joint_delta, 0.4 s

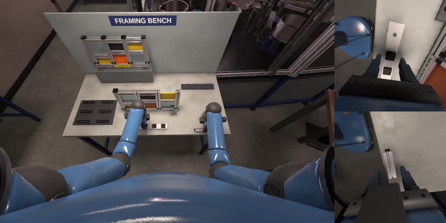R joints 5 5 89 0 -94 -95, 467 -249 68, 0 0 -100, 100 0 0, 56. L joints -8 12 77 0 -90 -81, 499 152 52, -2 -1 -100, 100 0 -2, 50. Torso joints 845. Base. Camera 97 -1 909, 50 0 -86, -1 -100 0

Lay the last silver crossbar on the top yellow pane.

R501501494500505499500 L499499503500499501500 B500500500
